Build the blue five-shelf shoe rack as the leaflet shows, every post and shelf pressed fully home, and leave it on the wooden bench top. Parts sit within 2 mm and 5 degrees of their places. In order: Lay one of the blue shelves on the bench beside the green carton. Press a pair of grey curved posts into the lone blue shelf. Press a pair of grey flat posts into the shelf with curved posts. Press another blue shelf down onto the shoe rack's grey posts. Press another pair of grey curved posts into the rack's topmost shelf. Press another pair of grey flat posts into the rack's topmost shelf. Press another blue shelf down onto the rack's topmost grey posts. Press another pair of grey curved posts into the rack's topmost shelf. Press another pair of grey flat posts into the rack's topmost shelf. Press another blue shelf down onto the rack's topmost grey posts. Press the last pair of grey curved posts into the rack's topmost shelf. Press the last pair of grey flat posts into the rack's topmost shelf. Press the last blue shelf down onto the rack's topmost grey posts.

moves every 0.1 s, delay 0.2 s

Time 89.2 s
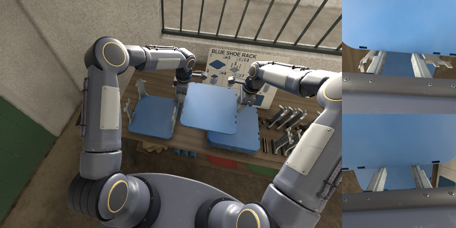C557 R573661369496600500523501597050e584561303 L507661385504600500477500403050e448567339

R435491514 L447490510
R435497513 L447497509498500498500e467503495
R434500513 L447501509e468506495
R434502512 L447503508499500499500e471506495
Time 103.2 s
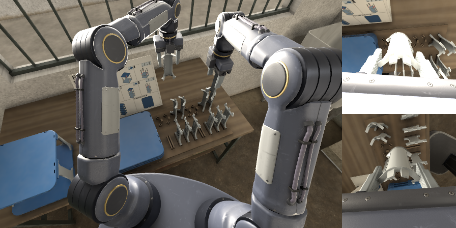C557 R542624374500600500525500403067e549546298 L495623401500600500597500524067e459557331

L499499499500500500500
hold
hold
hold
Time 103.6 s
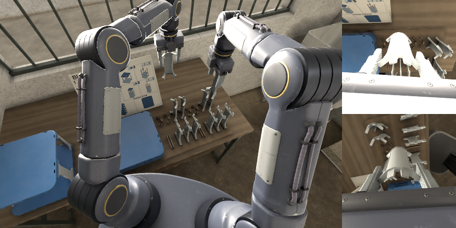C557 R542624374500600500525500403067e549546298 L495623401500600500597500525067e459557332

B500503505
B499507514
B497513525
B496518536
B495523546
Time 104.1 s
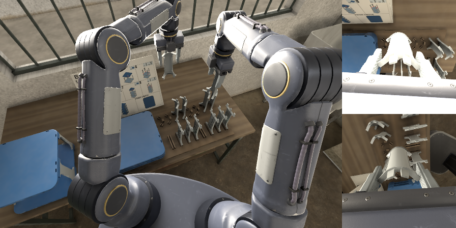C557 R542624374500600500525500403067e547546299 L495623401500600500597500525067e456557331

B495527554
B494532562
B492535568
B491537574
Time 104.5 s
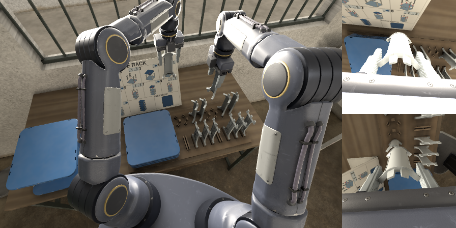C557 R542624374500600500525500403067e545546300 L495623401500600500597500525067e454557331

B491539579
B491540581
B490541581
R501499498 B490542583
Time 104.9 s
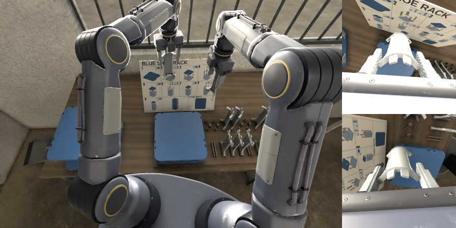C557 R542624374500600500525500403067e549546298 L495623401500600500597500525067e459557331

B491540578
B492537575
B492536572
B492533566
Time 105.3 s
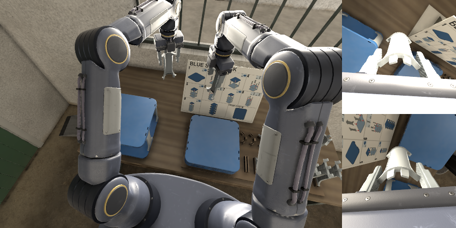C557 R542624374500600500525500403067e546546299 L495623401500600500597500525067e455557330

B493530558
B495524549
B496520541
B497515529
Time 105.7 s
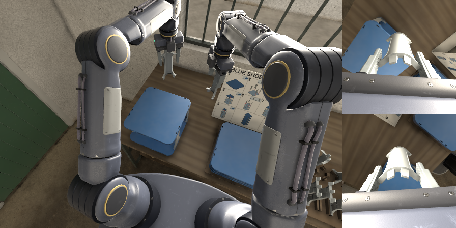C557 R542624374500600500525500403067e549546298 L495623401501600500597499525067e459557331

B498510519
B500505509
hold
hold
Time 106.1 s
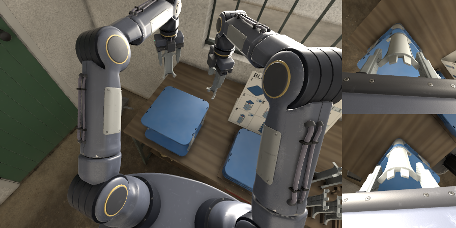C557 R542624374500600500525500403067e549546298 L495623401500600500597500525067e459557332

hold
hold
hold
hold
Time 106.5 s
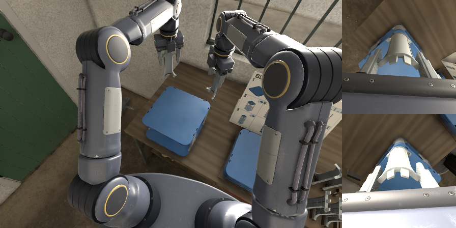C557 R542624374500600500525500403067e549546298 L495623401500600500597500525067e459557332

R498514498 L502514495
R497528496 L504528492
R497533496500499499500 L504532493
R497527497 L503526494501499500500
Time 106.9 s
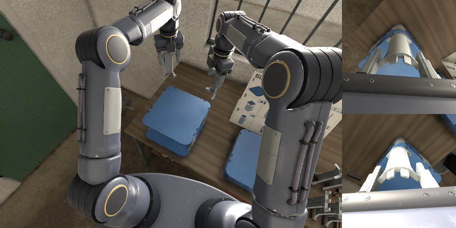C557 R541628374500600500525500403067e548547299 L495627400500600500597500525067e458557332

R498516498 L501516496
hold
L501499498
L501499498
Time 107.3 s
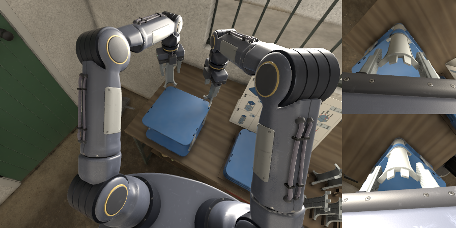C557 R540637373501600500526500403067e547548301 L496637399500600501597500526067e458558332

R500500499 L501500499
R499504498 L500505498
R499508498 L500510498
R499509498 L500510498
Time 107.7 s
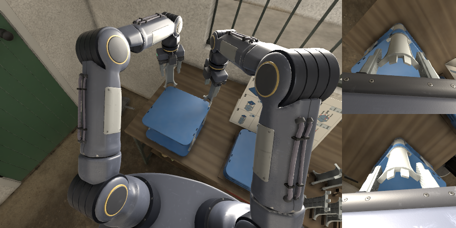C557 R540638373501600500526500403067e547548301 L496638399500600501597500526067e458558332

R500507498 L500507499
L500504499
R500501499
hold
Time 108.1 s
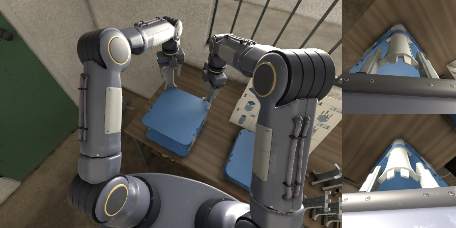C557 R540641373501600500526500403067e547549302 L497640399500600501597500526067e459559333

hold
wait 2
L500497499
L500493499
L500492499
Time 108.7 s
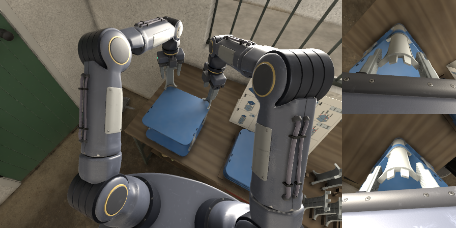C557 R540641373501600500526500403067e547549302 L497640399500600501597500526067e459559333

hold
hold
hold
L499502499
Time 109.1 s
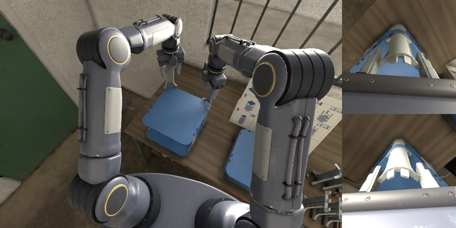C557 R540641373501600500526500403067e547549302 L497638399500600501597500526067e459558332

L499505499
L499507499
L500505499
L500502499
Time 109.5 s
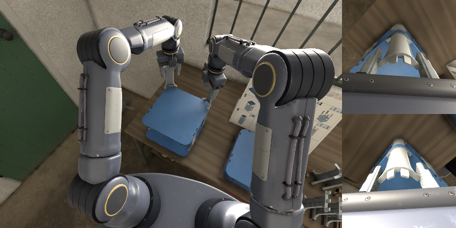C557 R540641373501600500526500403067e547549302 L496641399500600501597500526067e459559333

hold
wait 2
R500503499 L500504499
R500507499 L500508499
R501509499 L500509499
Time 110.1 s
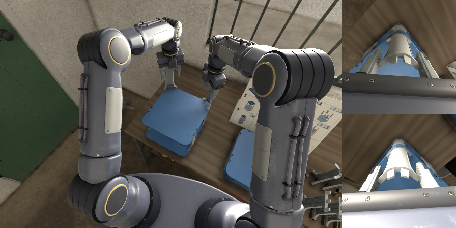C557 R540641373501600500526500403067e547550302 L496641399500600501597500526067e459559333

R500509499 L500508499
L500507499
R500506499
hold
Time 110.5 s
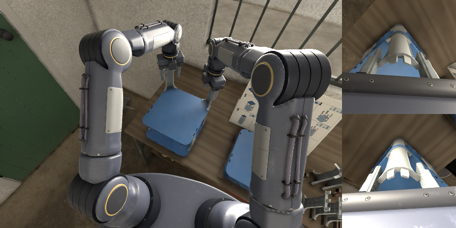C557 R540644374501600500526500403067e547551304 L496644399500600501597500526067e459560334

hold
R500504499500500500521 L500503499500500500521
hold
hold
hold
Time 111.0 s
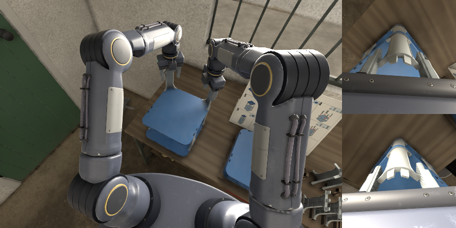C557 R540644374501600500526500403067e547551304 L496645399500600501597500526067e459560335

hold
L499498498500500500500
R500496498 L500496498
R500487498 L500486498
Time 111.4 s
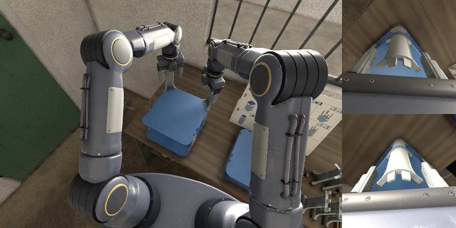C557 R540646373501600500526500403088e547551303 L496646399500600501597500526088e459560334

R500475499 L500474499
R500463499 L500461498
R500457499 L501456498500501500500
R501463499 L502462496500503500500
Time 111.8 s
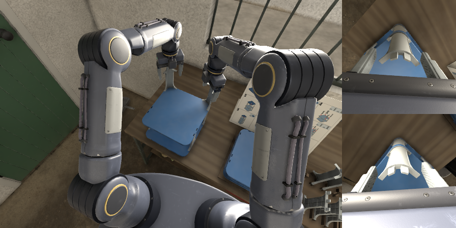C557 R540636373501600500526500403088e547548300 L496636399500600501597500526088e458557332

R502471499500500500506 L502470492500507500506
R504475500500499500500 L505475484500516500500
R506475500500498500500 L507475476500524500500
R507476500500498501500 L508476469500531500500
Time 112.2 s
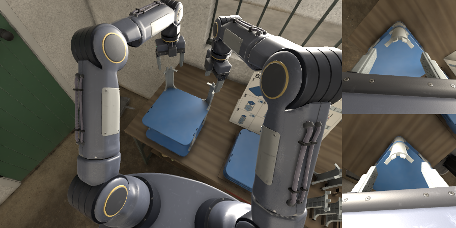C557 R540624373501600500526500403088e548545297 L497623396500600501598500518088e457552328

R507479501500498501500 L508478465500535501500
R507482500500497500500 L508482464499537501500
R507484499500497500500 L508484463499537500500
R507486497500497500500 L508486460499537500500e485489485
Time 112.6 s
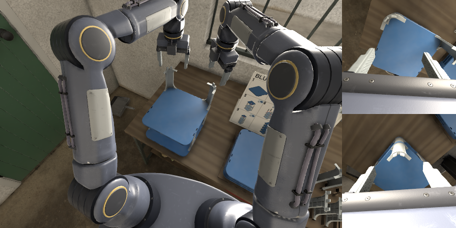C557 R543614374500600500529500404094e550544296 L500614384500600501596500471094e453545320

R508487495500497500500 L509487458500537500500
R509490493 L510489458500536500500
R510491492500498500500 L512491458500534500500
R509494491500498500500 L510493465500526501500
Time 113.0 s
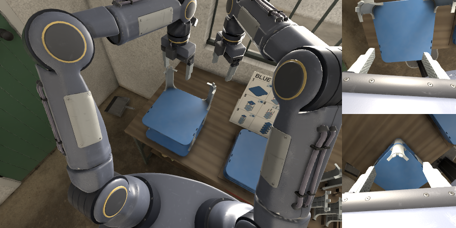C557 R546609373500600500534500406094e552543294 L504608367500600501566500425094e446539312

R506496493 L507495475500517501500
R503498496500499500500 L503498487499509500500
R501499498
L500500499
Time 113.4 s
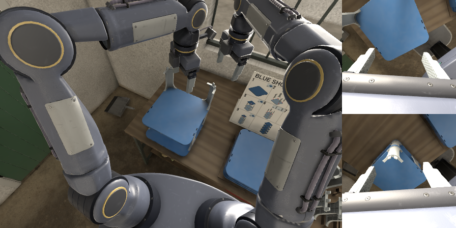C557 R549606370500600500535500406094e554541292 L507606354500600501537501407094e444537308

hold
hold
hold
hold
R499499499
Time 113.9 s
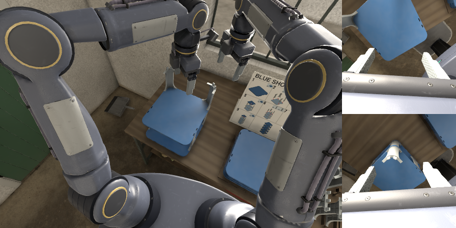C557 R549606370500600500536500407094e554541292 L507606354500600500536500407094e444537308

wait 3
B500499498
B499496491
B497491480
B495485469
B493481460
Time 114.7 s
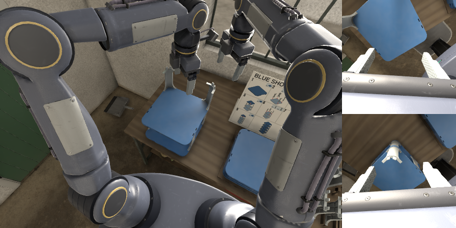C557 R550606370500600500536500407094e555541291 L508606354500600500536500407094e445537308

B492476450
B490473441
B489470435
B488468430
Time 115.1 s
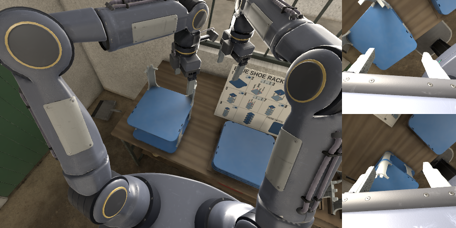C557 R550606370500600500536500407094e554541291 L508606354500600500536500407094e445537308

B487465425
B486463421
B486462418
B485462417
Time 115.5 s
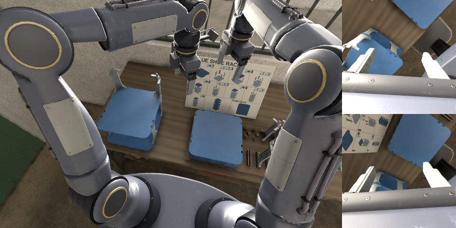C557 R549606370500600500536500407094e554541291 L507606354500600500536500407094e444537308

B486464421
B486463420
B487466426
B488468430
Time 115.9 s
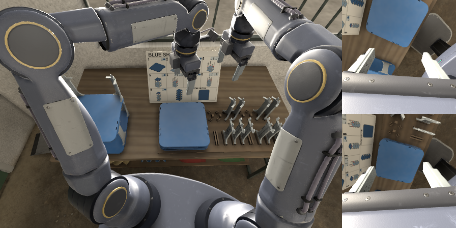C557 R549606370500600500536500407094e554541292 L507606354500600500536500407094e444537308

B490471438
B491475446
B492479455
B494483464
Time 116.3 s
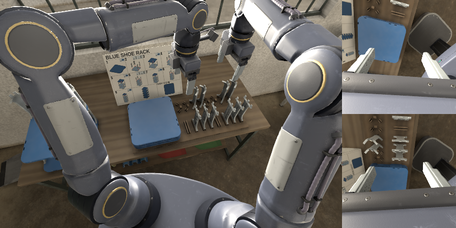C557 R549606370499600500536500407094e555541290 L507606354500600500536500407094e446537309

B496488473
B498493484
hold
hold
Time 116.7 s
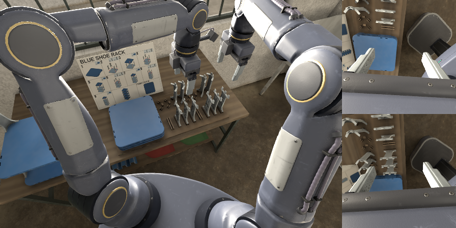C557 R549606370499600500536500407094e554541292 L507606354500600500536500407094e444537309

hold
hold
hold
R502513504 L502513504
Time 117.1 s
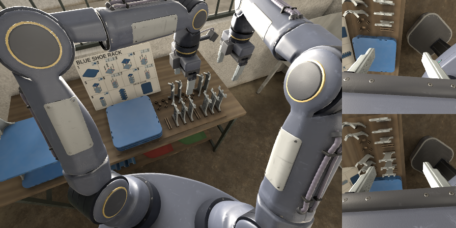C557 R549606370500600500536500407094e554541292 L507606354500600500536500407094e444537308

R504528510500501500500 L502528510
R502545516 L500545518
R499556520 L498556521500501500500
R496562521 L496562521
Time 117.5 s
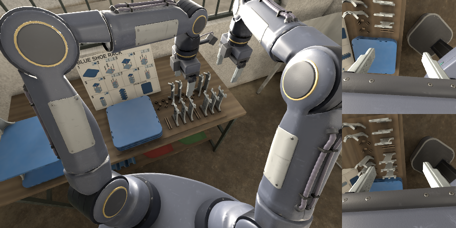C557 R550614374500600500535500406094e553545297 L508614357500600500536500407094e447540313

R496563520 L496563520
R496563518 L495563518
R496559516 L496559515
R497549511 L497549511
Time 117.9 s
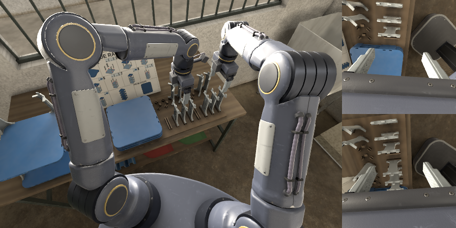C557 R549641382500600499535499406094e551558310 L507640366499600499535499406094e451549325

R498534507 L498534507
R499516503 L499516503
hold
hold
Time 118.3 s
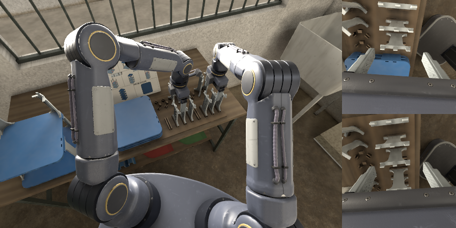C557 R548660387500600500535500406094e550567316 L505660371500600500535500406094e454556331

hold
hold
hold
R501499499
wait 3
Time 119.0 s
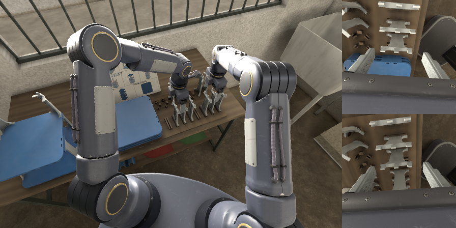C557 R548660387500600500535500406094e550567316 L505659371500600500535500406094e454556331

R496509500500499500500 L497510500500499500500
R492521502 L494521501
R493533502500499500500 L494533501500499500500
R497537501 L497538500
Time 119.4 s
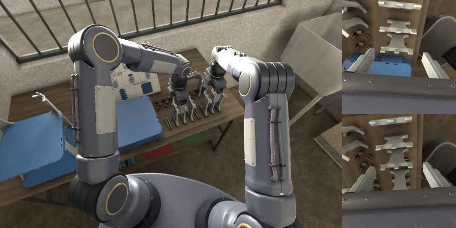C557 R546664388500600500536500407094e549570318 L504664372500600500536500407094e454558333

R500532499 L499534499
R500523499 L500524499e503517511
R500512498 L500513499
hold
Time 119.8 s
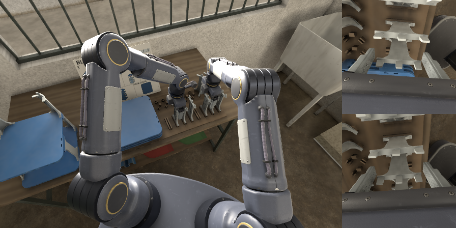C557 R546678388500600500536500407094e549578321 L503678372500600500536500407094e457566338

R500499499
R500499499500500500460 L500499499500500500460
R500499499500500500460 L500499499500500500460
R500499499500500500460 L500499499500500500460
hold
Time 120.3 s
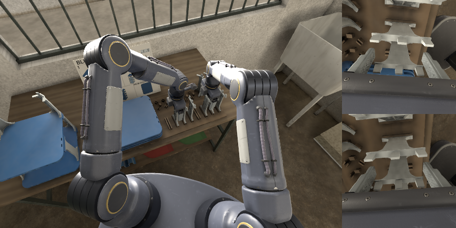C557 R546679388500600500536500407094e549578322 L503679372500600500536500407094e457567339

L500499499500500500460
R500499499500500500460 L500499499500500500460
R500499499500500500490 L500499499500500500490
R501499499500500500490 L500499499500500500490
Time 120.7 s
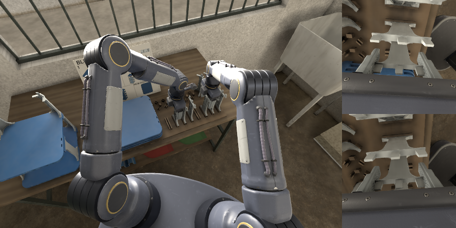C557 R545679388500600500536500407074e549578322 L503679372500600500536500407075e457567339

R501499499500500500490 L500499499500500500490
hold
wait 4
R500488499 L500488499
R500475499 L500475499
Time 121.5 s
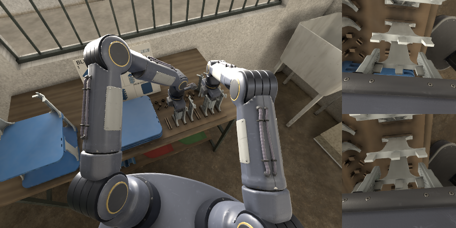C557 R546679388500600499536500407074e549578322 L503679372500600499536499407075e457567339

R500458498 L501459499
R499447498 L500447499
R500439499 L500439499
R500437499 L500437499500499500500
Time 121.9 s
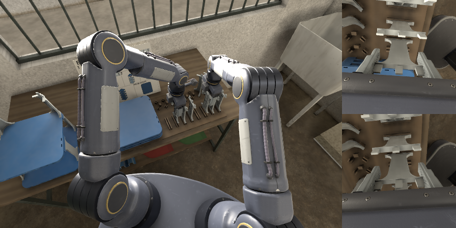C557 R546666388500600500536500407074e549569317 L503666372500600500536500407075e453558333

R498443498 L498444499500497500500
R495453497500501500500 L493453499500494500500
R488461495500504499500 L482461502500484500500
R480465492500507499500 L471465504500473500500
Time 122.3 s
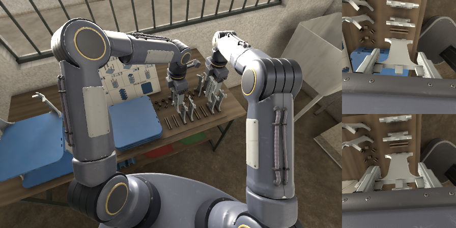C557 R545642388500600500536500407074e549561312 L503642372500600500539500408075e448549324

R473469488500508500500 L462470504500465500500
R471472486500509500500 L459472503500461500500
R471477483500510500500 L458476501500459500500
R471481482500510500500 L459480499500459500500
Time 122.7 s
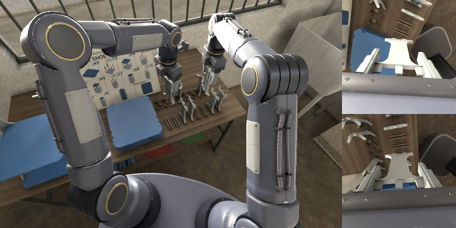C557 R534626384500600500525500403074e544554307 L488626374501600500578500438075e442542315

R471482481500510500500 L458482499500459500500
R471483480500510500500 L458483498499459501500
R471485480500509501500 L459485497499459501500
R470486479500509501500 L458486497500459500500
